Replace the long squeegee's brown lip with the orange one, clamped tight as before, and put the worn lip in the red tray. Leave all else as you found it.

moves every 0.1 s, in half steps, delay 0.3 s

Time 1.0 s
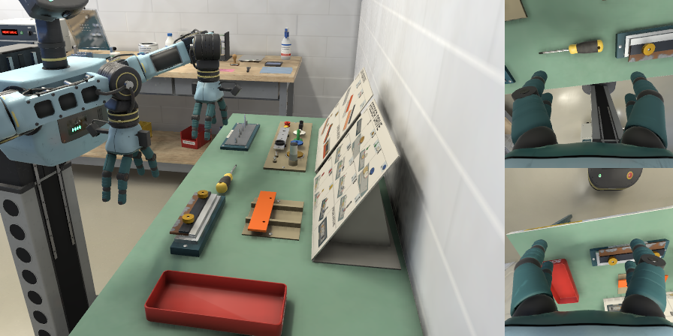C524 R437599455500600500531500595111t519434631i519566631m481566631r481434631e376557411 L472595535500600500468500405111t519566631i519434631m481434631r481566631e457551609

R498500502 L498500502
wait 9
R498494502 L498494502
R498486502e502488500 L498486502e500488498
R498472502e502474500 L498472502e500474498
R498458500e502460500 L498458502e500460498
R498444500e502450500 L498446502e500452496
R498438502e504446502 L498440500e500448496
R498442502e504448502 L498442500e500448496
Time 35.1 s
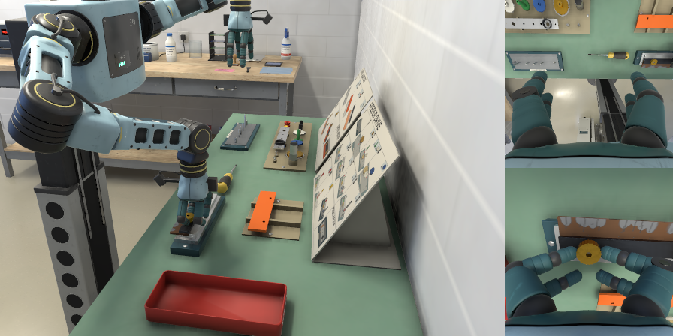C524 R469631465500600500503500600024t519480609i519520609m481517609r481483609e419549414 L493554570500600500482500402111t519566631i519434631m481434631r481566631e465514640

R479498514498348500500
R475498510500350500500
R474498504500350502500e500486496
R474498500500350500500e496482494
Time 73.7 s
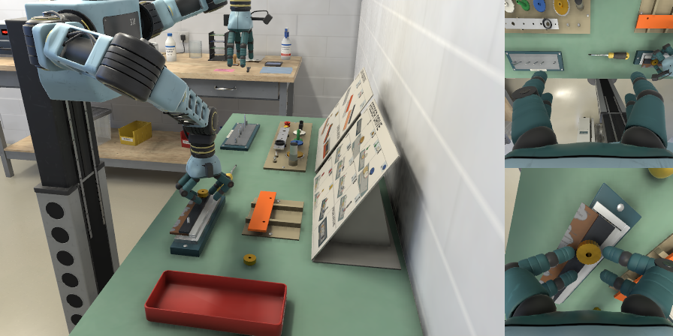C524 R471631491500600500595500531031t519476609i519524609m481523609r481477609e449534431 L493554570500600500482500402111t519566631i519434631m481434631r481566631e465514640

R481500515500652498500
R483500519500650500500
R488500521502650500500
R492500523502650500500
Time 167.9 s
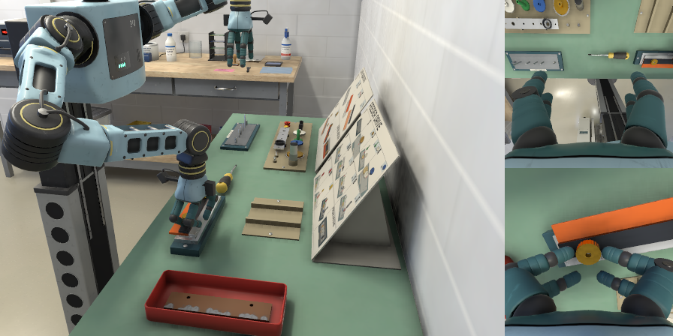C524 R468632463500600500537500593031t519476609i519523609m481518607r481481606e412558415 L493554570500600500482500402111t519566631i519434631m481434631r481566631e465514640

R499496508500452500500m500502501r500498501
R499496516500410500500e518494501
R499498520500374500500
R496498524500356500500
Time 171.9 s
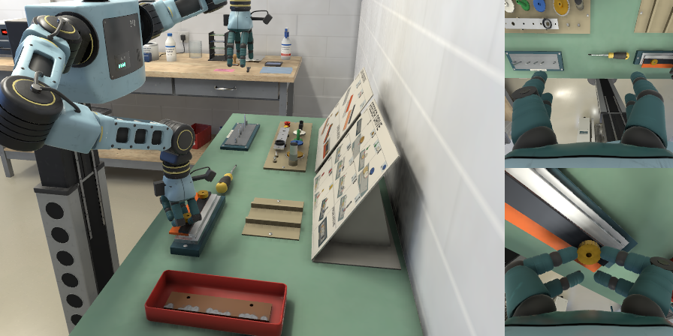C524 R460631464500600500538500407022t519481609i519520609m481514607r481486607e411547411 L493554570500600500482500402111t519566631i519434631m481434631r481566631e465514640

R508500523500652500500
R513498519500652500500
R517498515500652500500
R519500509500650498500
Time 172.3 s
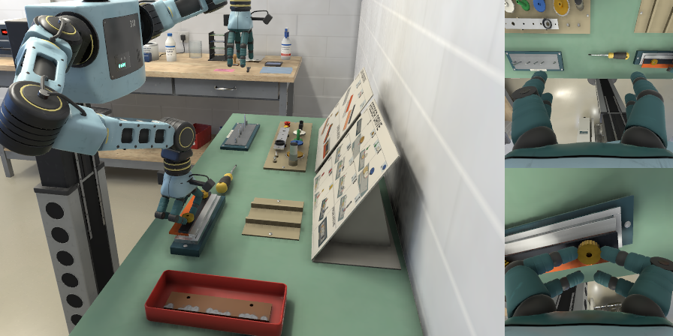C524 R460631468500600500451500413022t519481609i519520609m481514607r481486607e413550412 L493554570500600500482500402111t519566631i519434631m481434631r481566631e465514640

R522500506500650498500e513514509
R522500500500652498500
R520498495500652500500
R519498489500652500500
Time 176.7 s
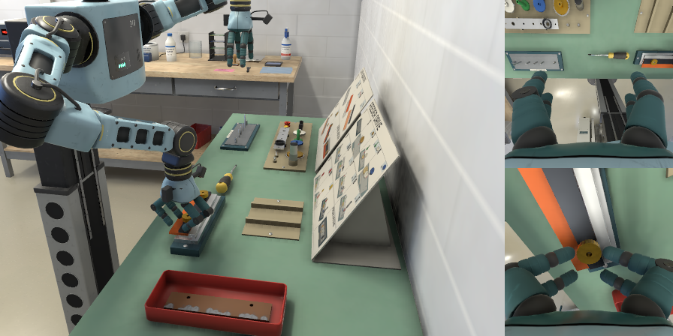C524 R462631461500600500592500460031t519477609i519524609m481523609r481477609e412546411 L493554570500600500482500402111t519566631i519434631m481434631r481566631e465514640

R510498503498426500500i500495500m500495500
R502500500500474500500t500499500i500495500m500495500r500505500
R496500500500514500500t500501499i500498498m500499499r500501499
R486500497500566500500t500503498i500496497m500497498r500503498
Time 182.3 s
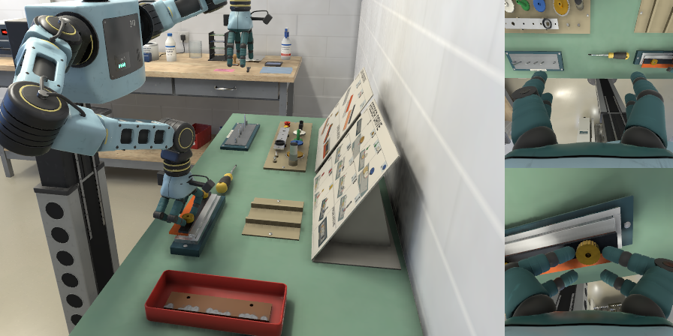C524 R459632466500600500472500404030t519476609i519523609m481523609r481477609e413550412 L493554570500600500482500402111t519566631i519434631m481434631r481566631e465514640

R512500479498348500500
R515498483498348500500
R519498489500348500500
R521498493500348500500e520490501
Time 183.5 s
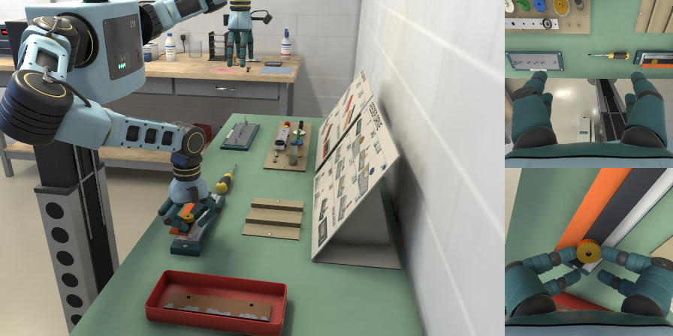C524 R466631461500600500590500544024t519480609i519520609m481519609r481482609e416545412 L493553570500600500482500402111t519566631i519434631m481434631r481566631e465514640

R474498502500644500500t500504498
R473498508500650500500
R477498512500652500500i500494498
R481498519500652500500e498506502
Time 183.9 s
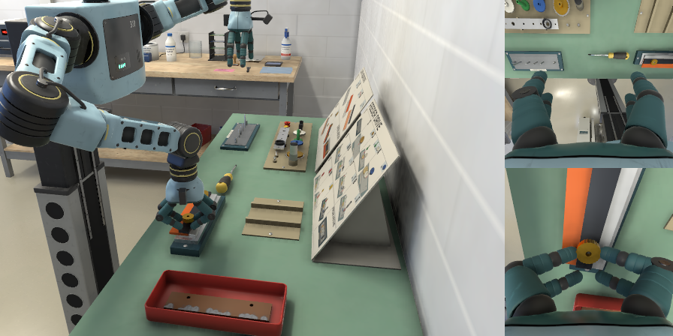C524 R464632460500600500600500494023t519481609i519520608m481516607r481484607e414545411 L493554570500600500482500402111t519566631i519434631m481434631r481566631e465514640

R484500521500652500500e504506502
R490500523500652500500
R494500526500652500500
R500498524500652500500
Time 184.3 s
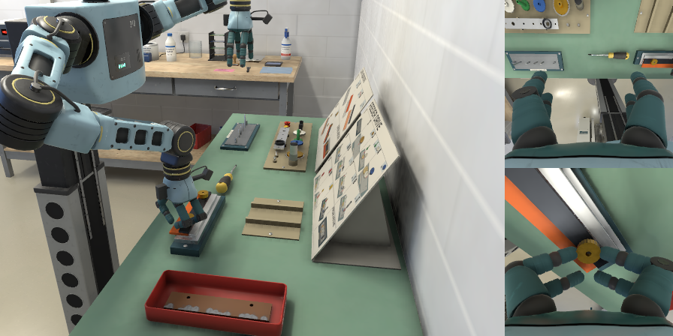C524 R460631462500600500557500418022t519480609i519519609m481514607r481486607e412547411 L493553570500600500482500402111t519566631i519434631m481434631r481566631e465514640

R506500525500650498500
R510500521500650498500
R515500517502652498500
R519498513502652500500e515516509
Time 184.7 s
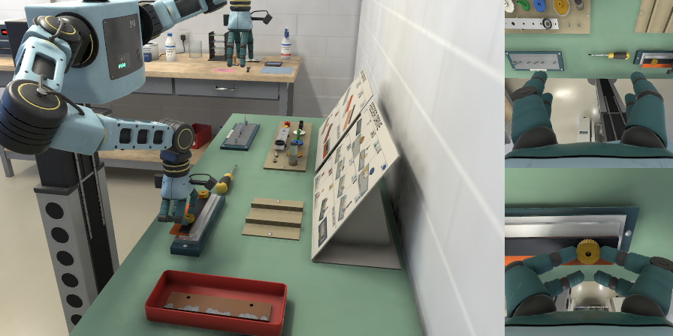C524 R459631467500600500472500404022t519480609i519519609m481514607r481486607e413549412 L493554570500600500482500402111t519566631i519434631m481434631r481566631e465514640

R521498510502652500500
R522500504500652500500
R522500498500652500500
R521500492500652500500
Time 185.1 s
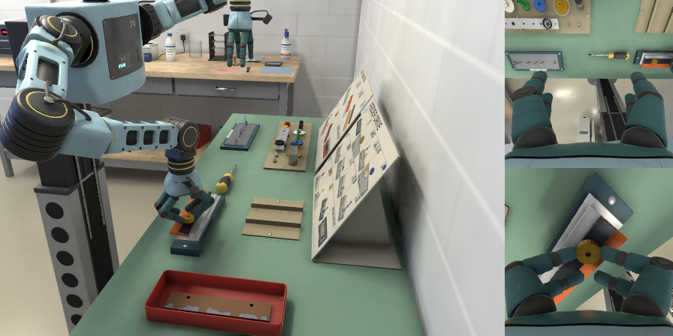C524 R462632470500600500407500462022t519480609i519519609m481514607r481486607e415553414 L493554570500600500482500402111t519566631i519434631m481434631r481566631e465514640

R519500487502650500500
R515500483500650500500
R510500479500650500500e494504500
R506500476500652500500e490500497
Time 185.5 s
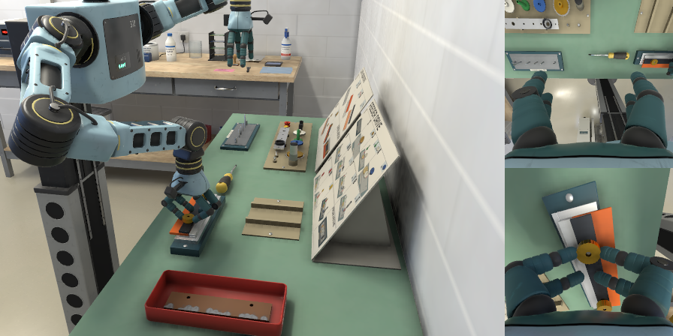C524 R466632469500600500413500549022t519480609i519519609m481514607r481486607e416556415 L493554570500600500482500402111t519566631i519434631m481434631r481566631e465514640

R500500476500652498500
R496500478500632498500t500502500i500497499
R493500483500594500500t500499500i500499500
R495498492500554500500t500498500i500502500m500502500r500498500
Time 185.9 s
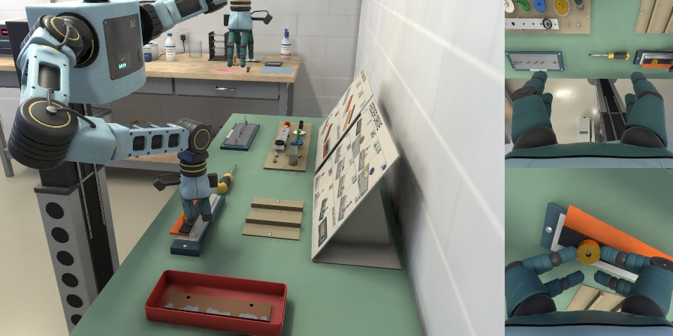C524 R469632466500600500484500599022t519480609i519519609m481514607r481486607e415557415 L493554570500600500482500402111t519566631i519434631m481434631r481566631e465514640

R496500496500526500500t500496500i500504500m500505500r500495500
R498500498
hold
Rm500504501r500496501
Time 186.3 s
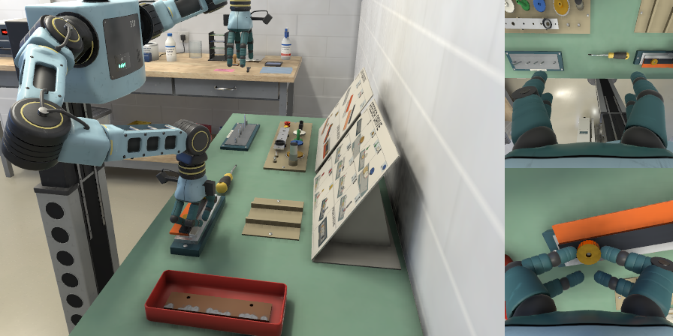C524 R468632463500600500537500593026t519479609i519521609m481515607r481485607e412557415 L493554570500600500482500402111t519566631i519434631m481434631r481566631e465514640

Rm500504501r500496501
R498498502500496500500m500504502r500496502
R500498504500486500500
R502498506500468500500r500498501
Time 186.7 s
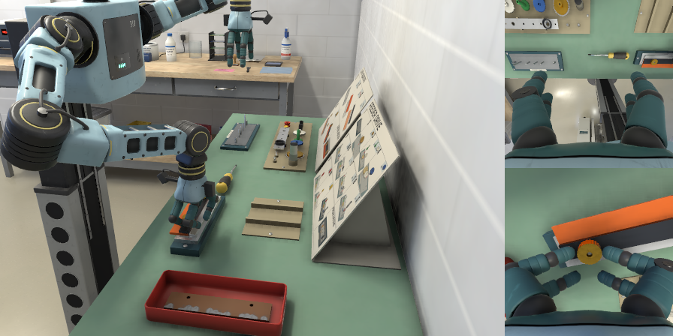C524 R468632463500600500540500592031t519476609i519523609m481520607r481480607e412557415 L493554570500600500482500402111t519566631i519434631m481434631r481566631e465514640

R501498512500430500500
R501498520500390500500
R496498524500362500500
R492500523500352500500
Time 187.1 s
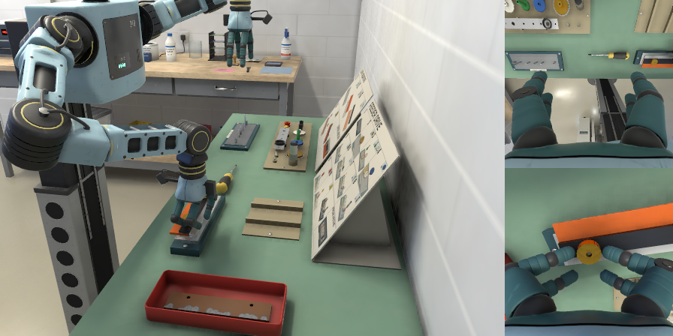C524 R469632464500600500529500596031t519476609i519524609m481523609r481477609e413557415 L493554570500600500482500402111t519566631i519434631m481434631r481566631e465514640

R488500521500350498500e514488499
R483500519500350500500
R479498514500350500500
R475498510500350500500
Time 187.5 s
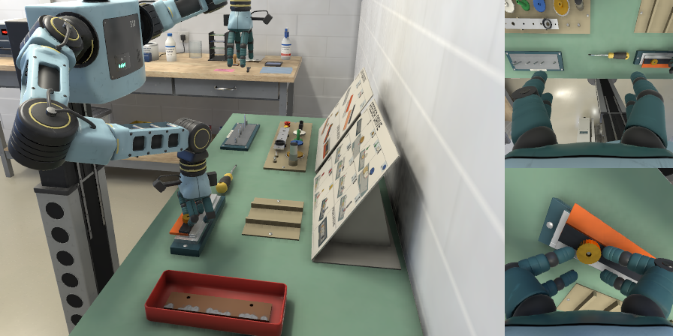C524 R468632467500600500452500588031t519476609i519524609m481523609r481477609e415557416 L493554570500600500482500402111t519566631i519434631m481434631r481566631e465514640

R476498504500348500500
R474500500500348500500
R474500494500348500500
R477498490500350500500
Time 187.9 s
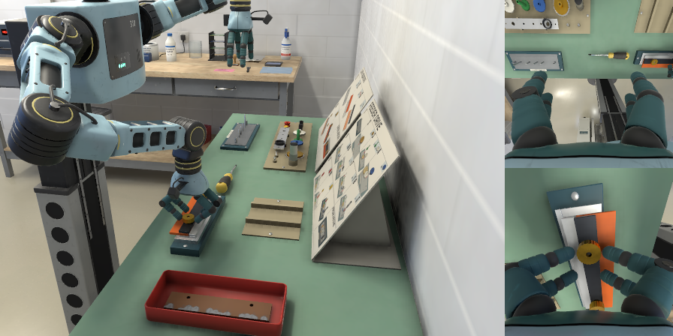C524 R465632470500600500402500518031t519476609i519524609m481523609r481477609e416555415 L493554570500600500482500402111t519566631i519434631m481434631r481566631e465514640

R479498484500350500500e491478491
R483500483500350500500e491474489
R490500479500348500500
R494500477500348500500
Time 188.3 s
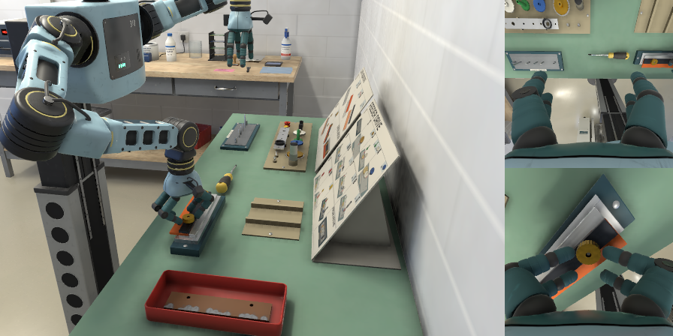C524 R461632469500600500425500434031t519476609i519524609m481523609r481477609e414552413 L493554570500600500482500402111t519566631i519434631m481434631r481566631e465514640

R500498476500348500500
R504498476500350500500
R510498479500350500500
R513500483500350500500
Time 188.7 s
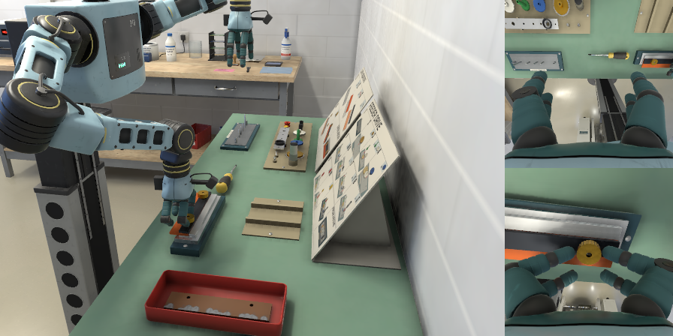C524 R459632465500600500505500400031t519476609i519524609m481523609r481477609e413548412 L493554570500600500482500402111t519566631i519434631m481434631r481566631e465514640

R517500487500348498500
R521500492500348498500e518490501
R520498495500348500500
R522498500498354500500t500505500i500495500m500495500r500505500
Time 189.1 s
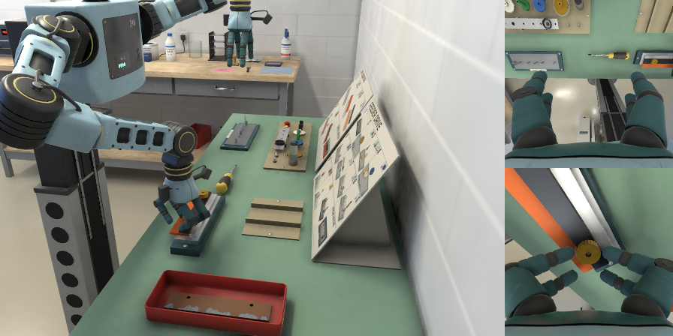C524 R461632461500600500581500441031t519476609i519524609m481523609r481477609e412546411 L493554570500600500482500402111t519566631i519434631m481434631r481566631e465514640

R516498503498386500500
R510498505500426500500t500505500i500495500m500495500
R502500502500474500500t500499500i500495500m500495500r500505500
R496500500500514500500t500501499i500498499m500499500r500501500
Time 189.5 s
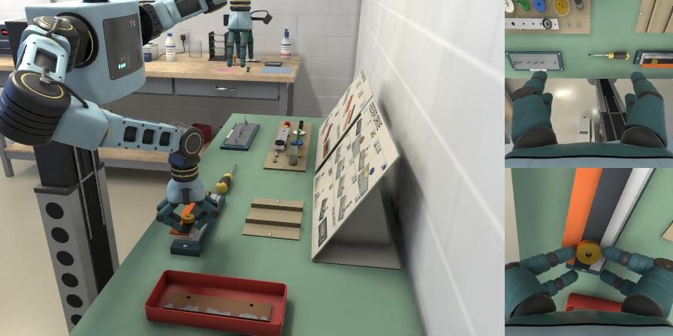C524 R465632461500600500597500525027t519478609i519522609m481521609r481478609e415545411 L493554570500600500482500402111t519566631i519434631m481434631r481566631e465514640

R488500497500566500500t500503498i500496497m500498498r500502498
R480500497500608500500
R476498500500638500500m500498499r500502499
R474498504500648500500i500496498r500501500
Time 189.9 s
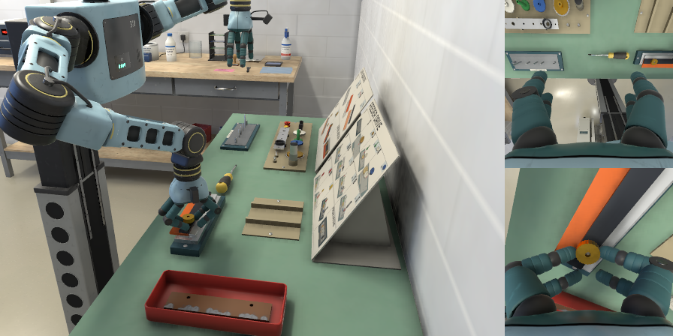C524 R466632461500600500592500539024t519479609i519519610m481517609r481483609e416545412 L493554570500600500482500402111t519566631i519434631m481434631r481566631e465514640

R475498510500650500500
R479498514500652500500e492504499
R483498519500652500500e502504502
R486498521500652500500
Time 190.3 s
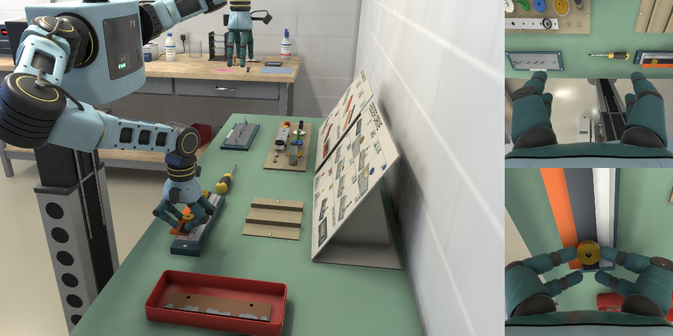C524 R462632461500600500592500462023t519480609i519519609m481515607r481484607e413546411 L493554570500600500482500402111t519566631i519434631m481434631r481566631e465514640

R490498523500652500500
R496498526500652500500
R502498524500652498500
R508498523500650498500
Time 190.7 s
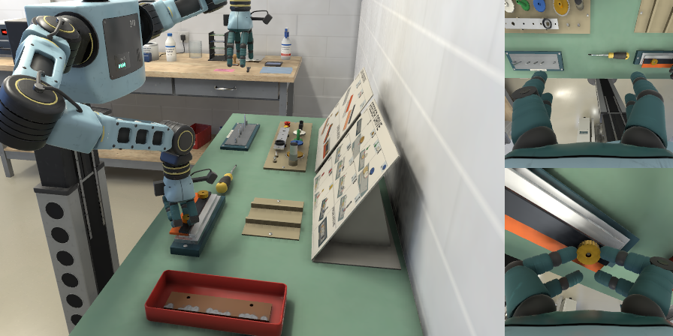C524 R460632464500600500528500404023t519480609i519519609m481515608r481484607e412547411 L493554570500600500482500402111t519566631i519434631m481434631r481566631e465514640

R512498521500650500500
R515498517500652500500
R519498513500652500500e515516509
R521498508500652500500
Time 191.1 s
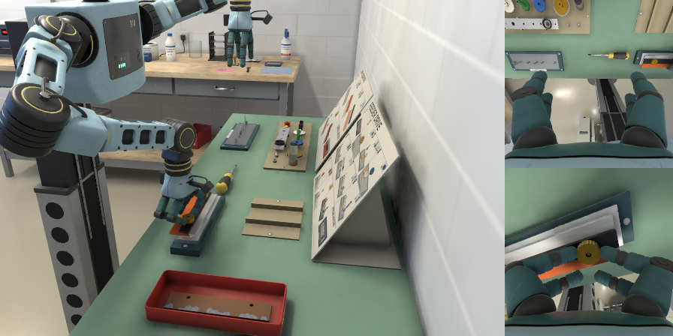C524 R460632468500600500442500418023t519480609i519519609m481515608r481484607e413550413 L493554570500600500482500402111t519566631i519434631m481434631r481566631e465514640

R522498502500650500500
R522498498500650500500
R521498492500652500500
R519498487500652500500
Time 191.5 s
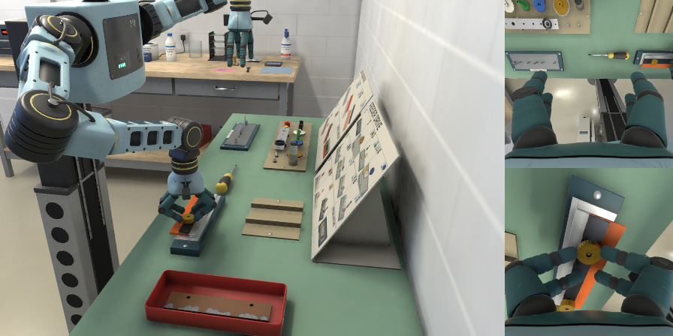C524 R464632470500600500400500495023t519480609i519520610m481515608r481484607e416554414 L493554570500600500482500402111t519566631i519434631m481434631r481566631e465514640

R515498483500652500500
R509498481500650500500e494504500
R506498478498650500500e490502497
R502498478500644500500t500502499i500497498e488500497
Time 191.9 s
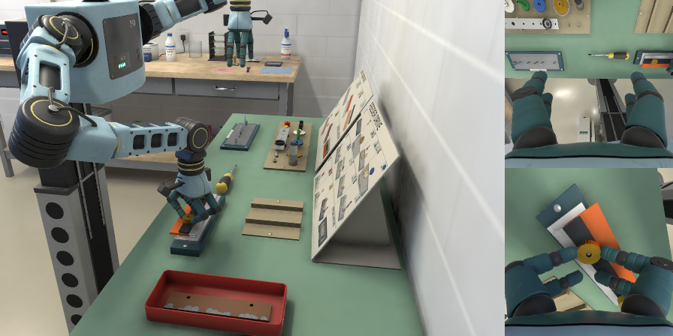C524 R468632468500600501434499575023t519480609i519520610m481515608r481484607e416556415 L493554570500600500482500402111t519566631i519434631m481434631r481566631e465514640

R497498482500614500500t500501500i500499499e488500497
R497498488500576500500t500499500i500501500m500501500r500499500
R494500496500540500500t500497500i500503500m500503500r500497500
Rt500496500i500504500m500505500r500495500
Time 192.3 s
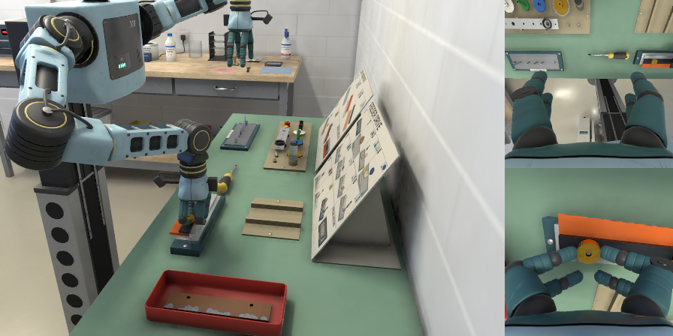C524 R469632465500600500514500599023t519480609i519520610m481515608r481484607e414557415 L493554570500600500482500402111t519566631i519434631m481434631r481566631e465514640

Rr500496500
Rt500499500m500505501r500496501
Rm500504501r500497501
Rr500497501
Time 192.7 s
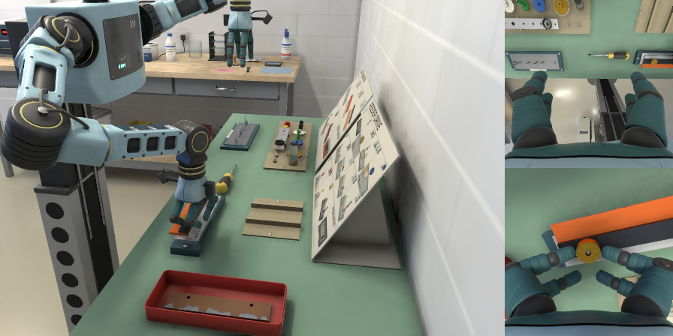C524 R468632463500600501539499592029t519477609i519523610m481518608r481481607e412557415 L493554570500600500482500402111t519566631i519434631m481434631r481566631e465514640

R498486500t500497501i500502501m500505502r500495502
R498464500r500495502
R498440500498496502500i500502501m500504502
R498426502498488502500
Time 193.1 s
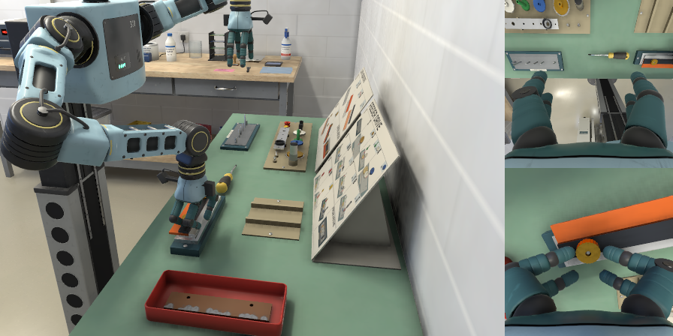C524 R468632464500600501539499592031t519476609i519524610m481522608r481478608e412557415 L493554570500600500482500402111t519566631i519434631m481434631r481566631e465514640

R500414502498470502500t500489509i500512510m500513510r500488510
R500402502500444500500t500488510r500488510
R500400500500430500500
R498410502500430500500i500505503
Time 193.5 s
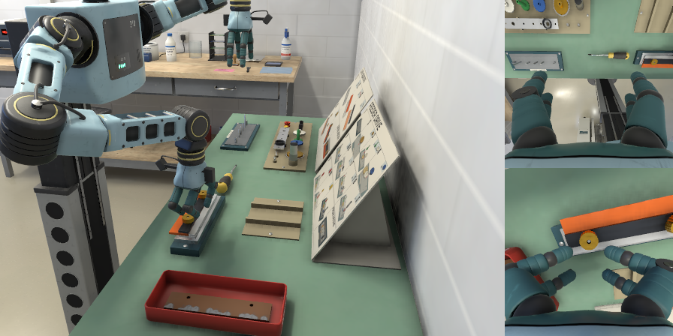C524 R469622463500600500535500594036t519474611i519526611m481526611r481474610e412554413 L493554570500600500482500402111t519566631i519434631m481434631r481566631e465514640

R498436500500448502500
R498464502500470502500
hold
hold
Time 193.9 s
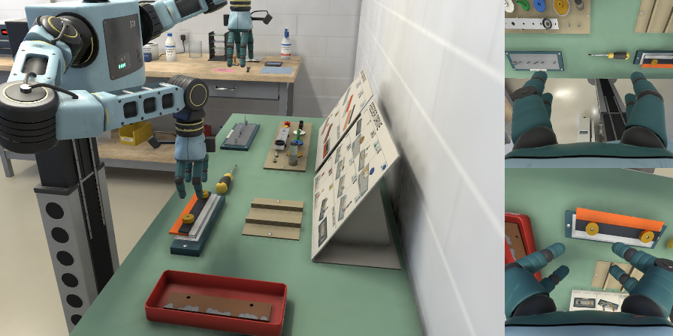C524 R469606463501600500498500600059t519462620i519537620m481538620r481462620e412549412 L493554570500600500482500402111t519566631i519434631m481434631r481566631e465514640

hold
hold
hold
hold
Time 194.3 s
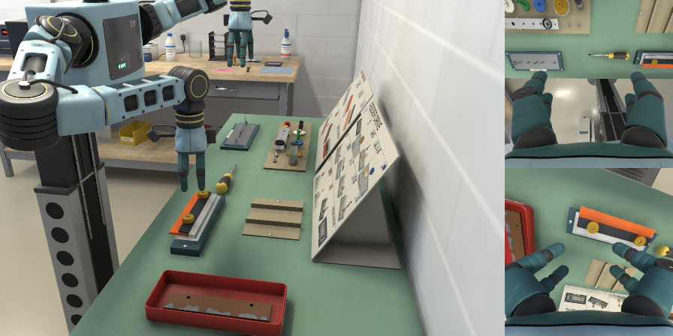C524 R469603464500600499489501599059t519462620i519538620m481538620r481462620e413548412 L493554570500600500482500402111t519566631i519434631m481434631r481566631e465514640

hold
hold
hold
hold
